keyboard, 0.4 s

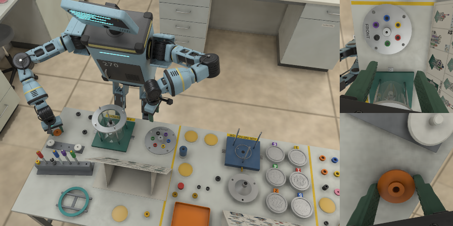R -709 1526 962, 0 100 0, -90 0 -43, 51. L -82 1222 876, -1 100 0, -40 -1 -92, 56. Base. Camera 1539, 0 81 59, 100 0 0

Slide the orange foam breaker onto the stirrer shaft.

R> d8 r28 s1 x10
